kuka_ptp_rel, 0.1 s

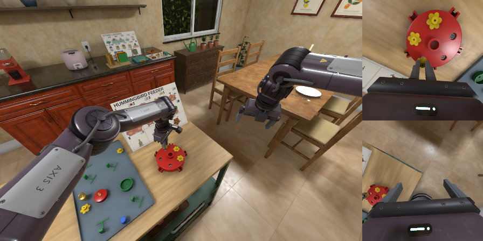R joints 134 53 -131 100 -73 8 155, 549 -342 283, 27 -11 -96, -38 -92 -1, 110. L joints 91 -6 -130 40 -63 30 -156, 624 49 77, 0 0 -100, -88 48 0, 13. Torso joints 780. Base. Camera 141 -8 679, 75 -5 -66, -7 -100 0

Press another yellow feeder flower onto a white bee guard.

L: PTP_REL {A1 0.12, A2 0.34, A3 0.17, A4 0.52, A5 0.03, A6 -0.26, A7 0.07}
L: GRIP(8.7)
